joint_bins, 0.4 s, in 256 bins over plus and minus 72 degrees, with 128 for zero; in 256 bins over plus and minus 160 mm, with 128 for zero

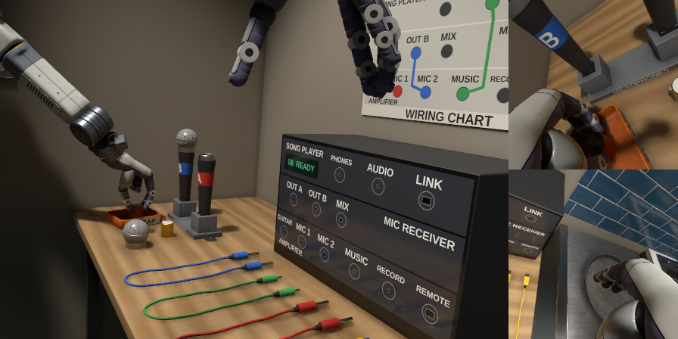R joints 90 14 -69 82 -127 93 -120, 643 -1 350, 0 0 -100, 100 0 0, 96, tips 15 -12 123, 21 106 124, 4 106 125, -13 107 122, -28 104 102. L joints 56 101 -98 97 39 -26 81, 354 662 43, 0 -1 -100, -74 -67 0, 20, tips 15 -31 123, 23 -66 125, 6 -65 125, -10 -43 56, -22 -42 51. Torso joints 749. Camera 583 -385 334, 5 98 -17, 100 -4 6

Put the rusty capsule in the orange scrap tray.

128 128 128 128 128 128 128 255 128 128 128 128 128 128 128 128 128 128 128 128 128 128 128 128 126 126 126 125 129 131 72 126 151 135 130 115 131 129 115 132 128 128 128 128 128 128 128
